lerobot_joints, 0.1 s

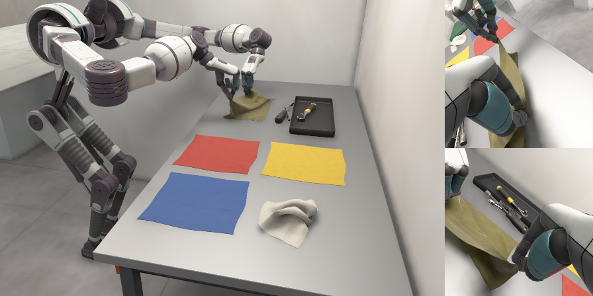R joints 108 42 -80 120 42 -78 69, 721 -38 967, 13 3 -99, 97 18 13, 0, tips 12 56 149, 27 61 153, 9 56 79. L joints 99 47 -66 87 107 -78 -61, 756 193 918, 1 0 -100, 10 100 0, 0, tips 22 -49 151, 25 -68 153, 9 -55 79. Torso joints 403. Base. Camera 1040 -1446 1435, -22 87 -44, 97 24 0
{"right_j1.pos": 108.0, "right_j2.pos": 42.1, "right_j3.pos": -80.5, "right_j4.pos": 120.3, "right_j5.pos": 42.2, "right_j6.pos": -78.0, "right_j7.pos": 69.0, "right_grip.pos": 0, "right_thumb_x.pos": 12.2, "right_thumb_y.pos": 56.3, "right_thumb_z.pos": 149.4, "right_index_x.pos": 26.5, "right_index_y.pos": 61.3, "right_index_z.pos": 153.0, "right_middle_x.pos": 8.9, "right_middle_y.pos": 55.8, "right_middle_z.pos": 78.6, "left_j1.pos": 99.1, "left_j2.pos": 46.9, "left_j3.pos": -66.4, "left_j4.pos": 87.1, "left_j5.pos": 107.2, "left_j6.pos": -77.8, "left_j7.pos": -60.9, "left_grip.pos": 0, "left_thumb_x.pos": 22.5, "left_thumb_y.pos": -49.3, "left_thumb_z.pos": 151.1, "left_index_x.pos": 25.3, "left_index_y.pos": -68.5, "left_index_z.pos": 153.0, "left_middle_x.pos": 9.0, "left_middle_y.pos": -55.4, "left_middle_z.pos": 79.1, "t1.pos": 403.3, "forward.pos": 0.0, "left.pos": 0.0, "turn_left.pos": 0.0}

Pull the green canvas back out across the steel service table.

{"right_j1.pos": 107.9, "right_j2.pos": 42.2, "right_j3.pos": -80.4, "right_j4.pos": 120.9, "right_j5.pos": 42.1, "right_j6.pos": -78.4, "right_j7.pos": 69.3, "right_grip.pos": 0, "right_thumb_x.pos": 24.6, "right_thumb_y.pos": 80.9, "right_thumb_z.pos": 138.5, "right_index_x.pos": 31.0, "right_index_y.pos": 34.6, "right_index_z.pos": 138.2, "right_middle_x.pos": 8.8, "right_middle_y.pos": 55.7, "right_middle_z.pos": 79.1, "left_j1.pos": 99.7, "left_j2.pos": 47.6, "left_j3.pos": -66.0, "left_j4.pos": 88.3, "left_j5.pos": 107.5, "left_j6.pos": -78.5, "left_j7.pos": -59.2, "left_grip.pos": 0, "left_thumb_x.pos": 23.7, "left_thumb_y.pos": -65.4, "left_thumb_z.pos": 144.9, "left_index_x.pos": 28.0, "left_index_y.pos": -51.5, "left_index_z.pos": 145.9, "left_middle_x.pos": 9.0, "left_middle_y.pos": -55.4, "left_middle_z.pos": 79.4, "t1.pos": 403.3, "forward.pos": 0.0, "left.pos": 0.0, "turn_left.pos": 0.0}
